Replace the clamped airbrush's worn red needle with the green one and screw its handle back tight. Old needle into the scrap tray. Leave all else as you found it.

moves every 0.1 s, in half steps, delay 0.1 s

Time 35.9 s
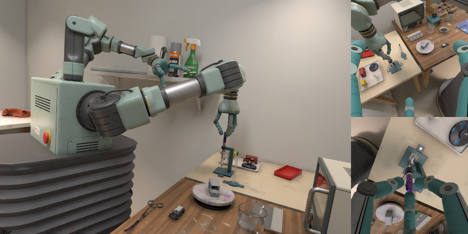C508 R561548496500600500584500446021t500481646i516509646m484509646e539491429 L498495511559549436442471424142t500582647i571459647m429459647e392458542

R496498499500638500500
R496498499500640500500
R497498500500640500500
R498498499500640500500
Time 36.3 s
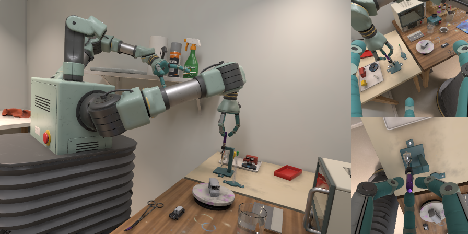C508 R561548496500600500522500403021t500481646i516510646m484509646e539492429 L497495510559549436442471424142t500582647i571459647m429459647e392458542

R498496499500638500500
R497496498500638500500
R497496498500636500500
R496498499500622500500e505518507
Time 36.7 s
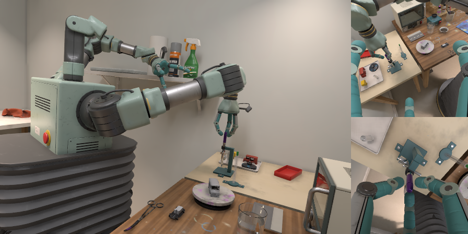C508 R562548496500600500448500415021t500481646i516510646m484509646e540493429 L497495510559549436442471424142t500582647i571459647m429459647e392458542

R498498499500602500500
R498498499500566500500
hold
R497498498500514500500
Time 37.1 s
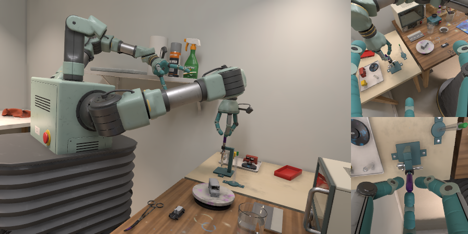C508 R562548496500600500409500459021t500481646i516510646m484509646e541495429 L498495510559549436442471424142t500582647i571459647m429459647e392458542

hold
hold
hold
hold
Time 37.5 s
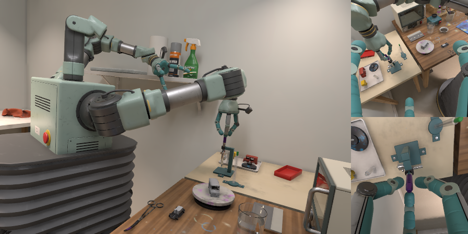C508 R561548496500600500406500465021t500481646i516510646m484509646e541495429 L497495510559549436442471424142t500582647i571459647m429459647e392458542

R497496500t500504500i496498500m504498500
hold
Ri496497500
Rt500504500i496497500m504498500
Ri496497500m504498500
R497498498501494498500t500504500i496498500m504498500
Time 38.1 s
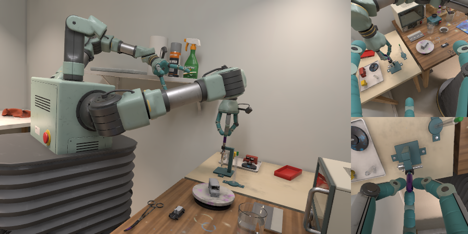C508 R561548496500600500406500465013t500486646i512507647m487507646e541495429 L497495511559549436442471424142t500582647i571459647m429459647e392458542

R497498498501472498500t500504501i499500500m504497500
R498496499500444500500t500500499i498499499m501499499
R498496499500412500500t500507496i489493494m510494494
R497496500500388500500t500513492i482489488m518491488
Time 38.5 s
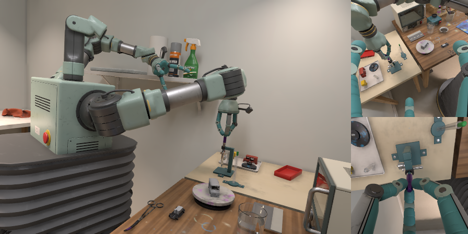C508 R561548496500600500411500454008t500488647i510507647m489505647e541495428 L497495510559549436442471424142t500582647i571459647m429459647e392458542

R497496500501372498500
R497494500501366498500t500511494
R497494500500364500500t500513493i482488487m519491487
R497494500500364500500t500515491i480487485m521489485
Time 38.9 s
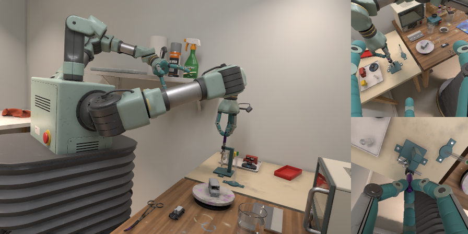C508 R561548496500600500458500409005t500489646i509506646m490505646e540493429 L498495510559549436442471424142t500582647i571459647m429459647e392458542

R496492499500364500500t500516490i478485483m523488483
R496492499501364498500
R496492499501364498500
R496492499501364498500
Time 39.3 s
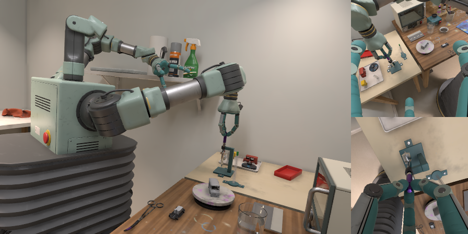C508 R561548496500600500532500405005t500490645i508506646m491505646e539492429 L498495510559549436442471424142t500582647i571459647m429459647e392458542

R497490498500364500500
R496490499500364500500
R497490500500364500500
R496490499500366500500
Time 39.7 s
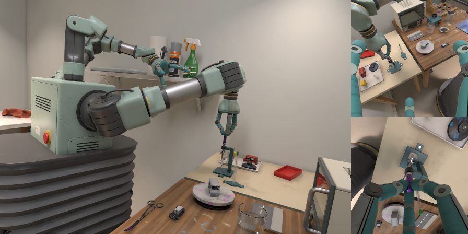C508 R561548496500600500589500454005t500490645i509505646m491505646e539491429 L498495511559549436442471424142t500582647i571459647m429459647e392458542

R496490499501380498500m524489483
R496490499501402498500
R496490499500436500500
R497490498500466500500
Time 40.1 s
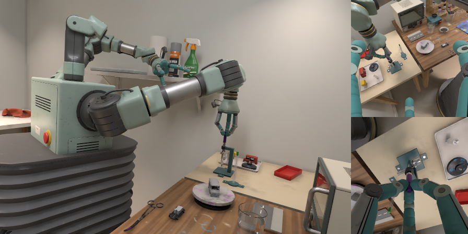C508 R562548496500600500598500520005t500490645i509505646m491505646e539490429 L498495510559549436442471424142t500582647i571459647m429459647e392458542

Rt500511494i484489489m517492489
Ri485490490m516492490
R498500499
Ri484490489
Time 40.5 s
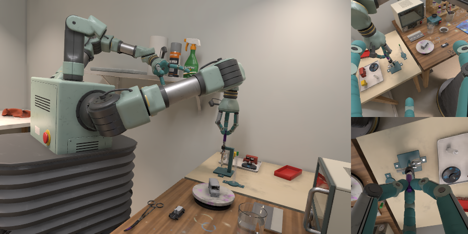C508 R561547496500600500594500535005t500489645i509505646m491505646e538489429 L497495511559549436442471424142t500582647i571459647m429459647e392458542

R497488498
R497466498
R495442496
R491424495
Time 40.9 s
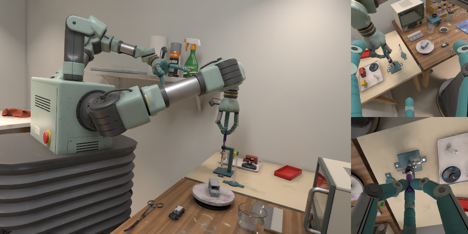C508 R561545496500600500594500534005t500489645i509505646m491505646e538488429 L498495511559549436442471424142t500582647i571459647m429459647e392458542

R473428479
R445452454
R419482431
R405506418
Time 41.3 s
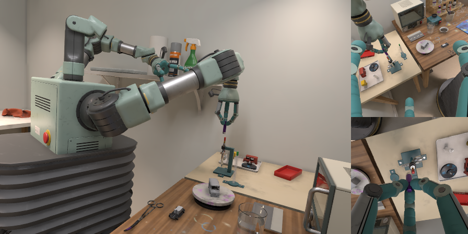C508 R558535494500600500594500534005t500489645i509505646m491505646e536482426 L497495511559549436442471424142t500582647i571459647m429459647e392458542

R405532418t500513493i481490487m518490488
R413558427t500515492i479489485m520489486
R430588443t500516490i477487483m522488484
R454610464
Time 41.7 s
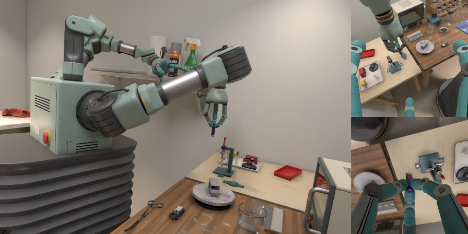C508 R543539481501600500594499534005t500489645i509505646m491505646e538483411 L497495510559549436442471424142t500582647i571459647m429459647e392458542

R475624480t500511494i484491489m516492490
R489632491
R494628495
R497618498m515491490
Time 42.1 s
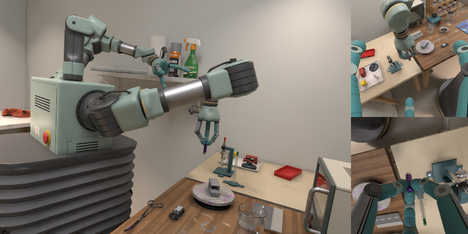C508 R538558477500600500594500534005t500489645i509505646m491505646e543493407 L498495511559549436442471424142t500582647i571459647m429459647e392458542

R497596498
R496570499
R497548500
R497534500
